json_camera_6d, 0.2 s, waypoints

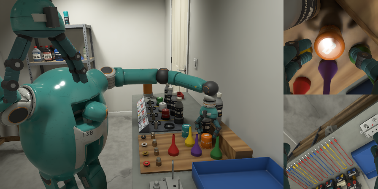R -177 -21 369, 4 96 29, 50 -27 82, 126, tips 0 -75 146, 12 74 147, -12 74 147. L 333 195 966, 4 95 30, 67 20 -72, 60, tips 0 39 145, 12 -38 147, -12 -38 147. Base. Camera 572, -4 -96 -29
{"right": {"position": [-0.177, -0.021, 0.369], "rotation": [-0.863, -0.113, 0.493, 0.504, -0.273, 0.819], "gripper": 0.126, "thumb": [0.000, -0.075, 0.146], "index": [0.012, 0.074, 0.147], "middle": [-0.012, 0.074, 0.147]}, "left": {"position": [0.333, 0.195, 0.966], "rotation": [0.744, -0.231, 0.627, 0.667, 0.201, -0.718], "gripper": 0.060, "thumb": [0.000, 0.039, 0.145], "index": [0.012, -0.038, 0.147], "middle": [-0.012, -0.038, 0.147]}, "base": [0.000, 0.000, 0.000]}

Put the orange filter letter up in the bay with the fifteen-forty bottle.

{"right": {"position": [-0.176, -0.021, 0.368], "rotation": [-0.863, -0.113, 0.493, 0.504, -0.273, 0.819], "gripper": 0.126, "thumb": [0.000, -0.075, 0.146], "index": [0.012, 0.074, 0.147], "middle": [-0.012, 0.074, 0.147]}, "left": {"position": [0.334, 0.210, 0.970], "rotation": [0.744, -0.231, 0.627, 0.667, 0.201, -0.718], "gripper": 0.061, "thumb": [0.000, 0.039, 0.145], "index": [0.012, -0.039, 0.147], "middle": [-0.012, -0.038, 0.147]}, "base": [0.000, 0.000, 0.000]}
